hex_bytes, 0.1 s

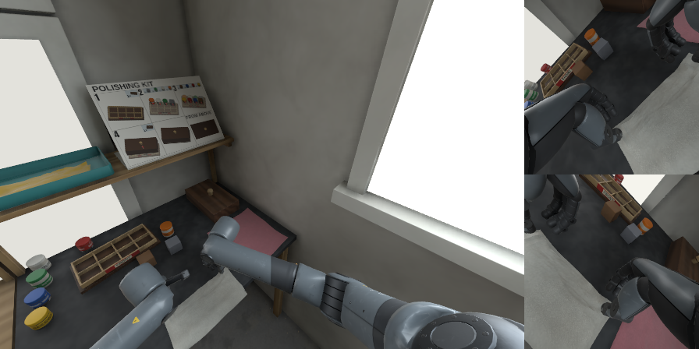R -165 675 433, 20 97 -14, -79 25 56, 23, tips 17 27 124, 25 67 125, 6 67 124, -14 66 121. L -296 673 307, 15 97 -20, 56 -25 -79, 23, tips 17 -27 123, 25 -67 124, 6 -67 125, -14 -67 121. Base. Head -25 32. Camera 721, 0 53 85, 100 0 0

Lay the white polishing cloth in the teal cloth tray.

8027D67D078F80A80FC2B8008008008008008008008008008008008008088237CC87A8087FCC0E800800800800800800800800800800800800800800800800800
